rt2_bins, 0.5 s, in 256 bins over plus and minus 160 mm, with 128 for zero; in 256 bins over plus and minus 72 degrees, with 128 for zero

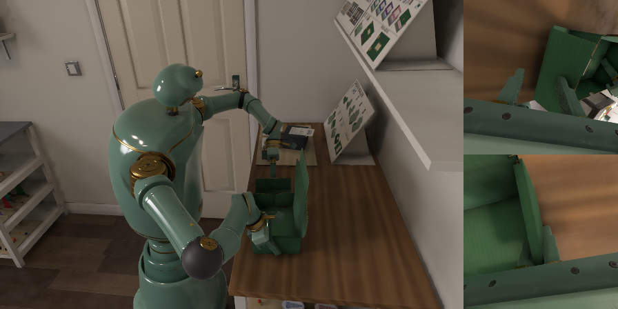R 457 -191 19, 48 3 -88, 7 -100 0, 9. L 431 140 69, 4 -56 -83, 6 -82 56, 51. Base. Camera 485 -971 845, -16 85 -51, 99 15 -7

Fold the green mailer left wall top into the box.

0 128 128 128 128 128 128 255 130 93 137 120 128 128 137 128 128 128
